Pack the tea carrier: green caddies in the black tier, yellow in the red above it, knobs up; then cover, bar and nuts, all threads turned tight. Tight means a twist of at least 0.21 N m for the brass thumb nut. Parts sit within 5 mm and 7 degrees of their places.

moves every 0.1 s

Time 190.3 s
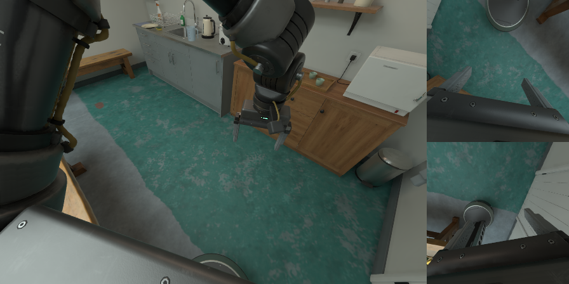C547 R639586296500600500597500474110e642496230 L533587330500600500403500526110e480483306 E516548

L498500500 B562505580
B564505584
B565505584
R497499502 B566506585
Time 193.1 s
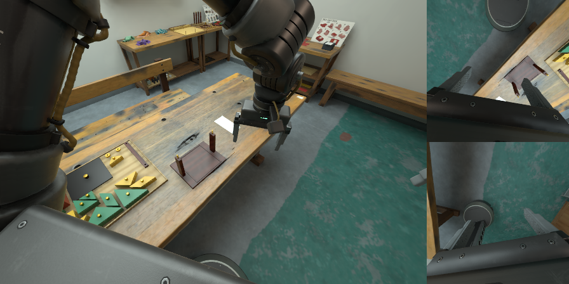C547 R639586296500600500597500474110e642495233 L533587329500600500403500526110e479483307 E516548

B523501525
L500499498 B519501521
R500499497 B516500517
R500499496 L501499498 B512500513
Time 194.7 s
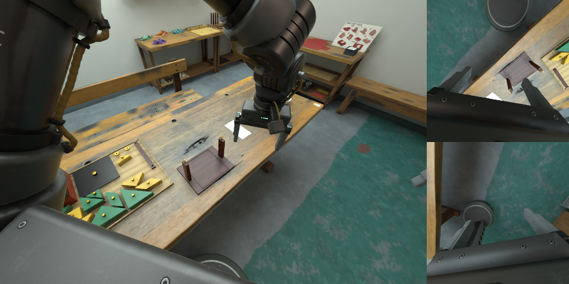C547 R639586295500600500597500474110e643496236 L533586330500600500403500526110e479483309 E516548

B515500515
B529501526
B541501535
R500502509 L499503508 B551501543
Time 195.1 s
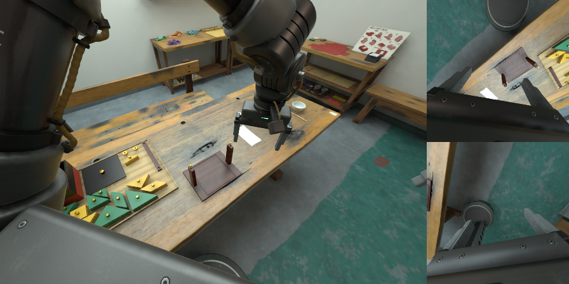C547 R639586296500600501597500474110e642496232 L533586330500600500403500526110e479483307 E516548

R500502507 B558502551
R499500502 B564503560
L498500501 B565503563
R497498500 B566503563
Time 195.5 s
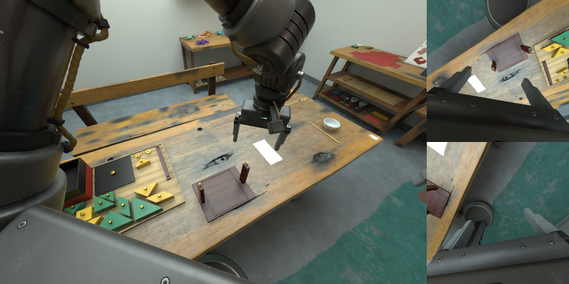C547 R639586296500600500597500474110e642496230 L533586330500600500403500526110e479483306 E516548

B562503560
B556503555
B546502546
B535501533
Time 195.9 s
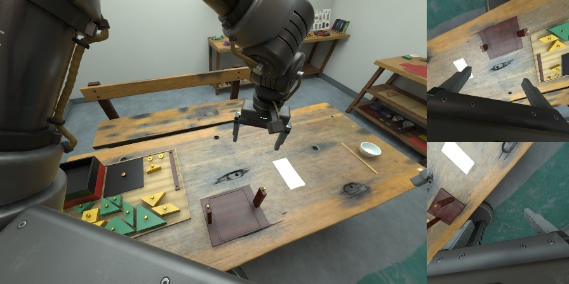C547 R639587295500600499597500474110e642495231 L533587329500600499403500526110e479482305 E516548

B523501521
R499497492 B511500511
R500498493 L501498494
hold
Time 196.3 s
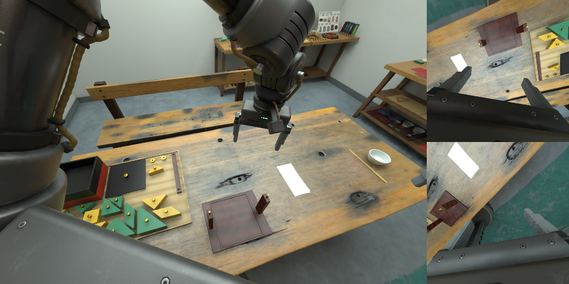C547 R639586295500600500597500474110e643496236 L533587329500600500403500526110e479483308 E516548

hold
hold
hold
hold
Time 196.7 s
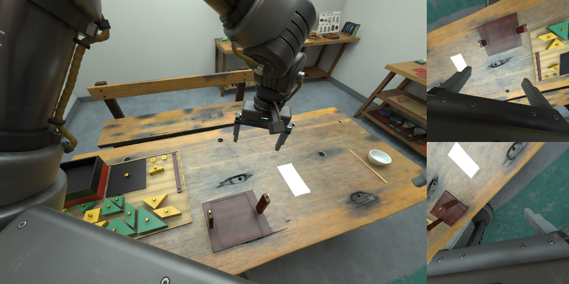C547 R639586295500600500597500474110e643496235 L533587329500600500403500526110e479483308 E516548

hold
hold
L500499499
hold
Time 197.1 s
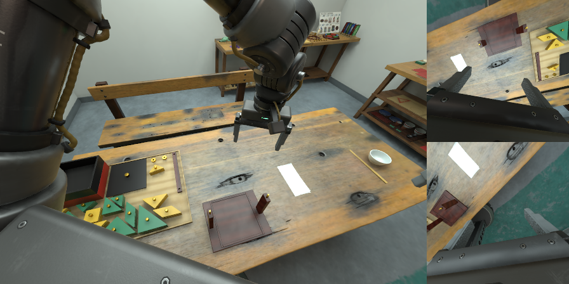C547 R639586295500600500597500474110e643496236 L533586330500600500403500526110e479483309 E516548

L497504502500499500460
L492511502500497500460
L484517504500492500460
L474518507500487500460e481509522
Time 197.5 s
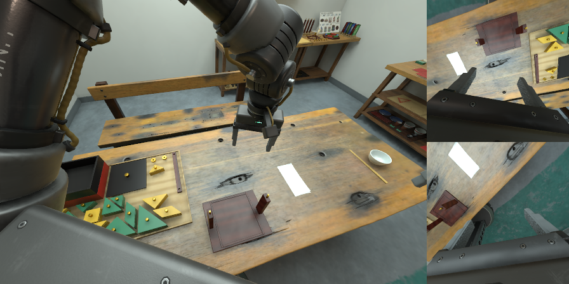C547 R639586295500600500597500474110e643496236 L529591331500600500402500518083e477484311 E516548

L461518510500481500460e468510528
L448518513500476500460e454514535
L438519515500471500463e441520540
L431519515500467500500e430527541
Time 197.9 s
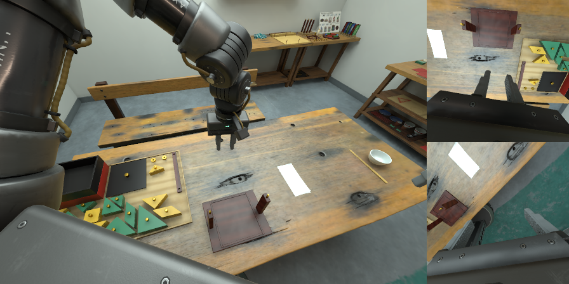C547 R639586295500600500597500474110e643496236 L507599335500600500401500483026e460490324 E516548

L428519515500465500500e425532535
L427518514500465500500e425531524
L428518512500466500500e425532515
L429518511500466501500e424537509
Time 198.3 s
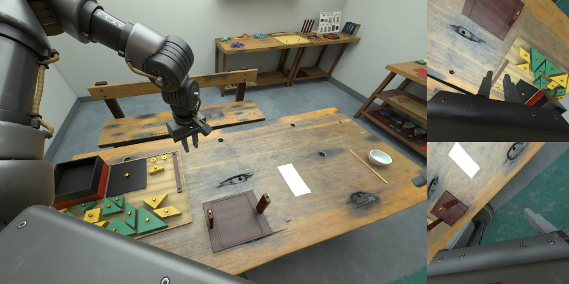C547 R639586295500600500597500474110e643496236 L478606340501600500421501438025e428503334 E516548

L428518510500465501500e425537500
L428518510500465501500e426537492
L427518509500465501500e428534483
L428518507500465501500e434530476
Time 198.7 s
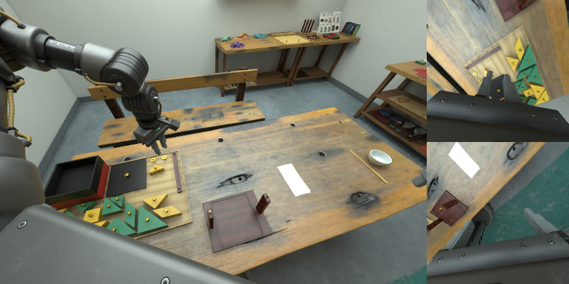C547 R639586295500600500597500474110e643496236 L449614344500600500460500408025e398518331 E516548

L427519506500465500500e437527468
L428518505500465500500
L428518504500465501500
L427518504500465501500
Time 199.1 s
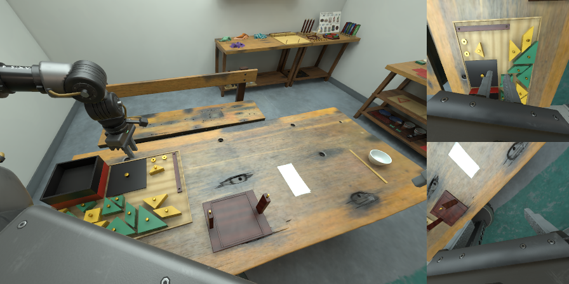C547 R639586295500600500597500474110e643496236 L419621345501600499508499400025e374529317 E516548

L427518503501465501500
L427518502501465501500e463529457
L429518501501466501500e471528460
L429518500500466500500e476529463
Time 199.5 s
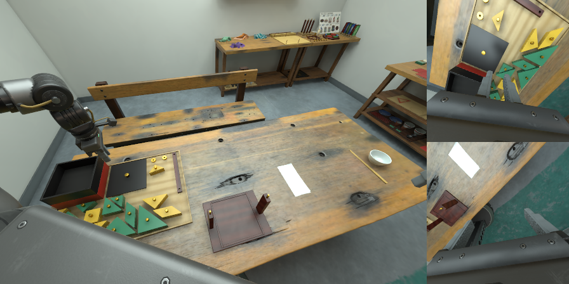C547 R639586295500600500597500474110e643495236 L390629345501600500554500416025e359542299 E516548

L428518499500465500500e481529467
L427517498500465501500
L426518497500465501500
L427517497501466501500
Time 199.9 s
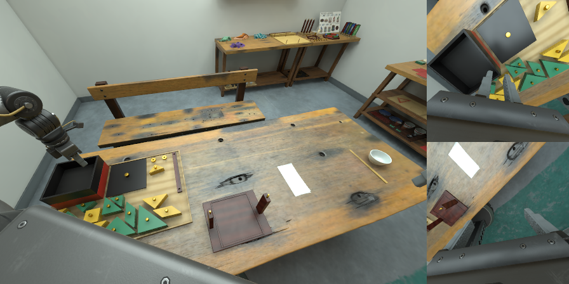C547 R639586295500600500597500474110e643496236 L361636342502600499588498452025e353552287 E516548

L426517496501465502500
L426517495501465502500
L429517494501466501500
L432518494501468501500
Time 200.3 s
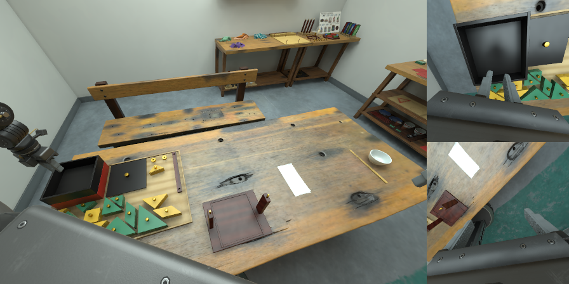C547 R639586295500600500597500474110e643496236 L331644338501600500600499499025e352553285 E516548

L443517496501473501500
L452516497500478502500e514509531
L465516499500484502500e515517527
L477518500501490501500e512522521
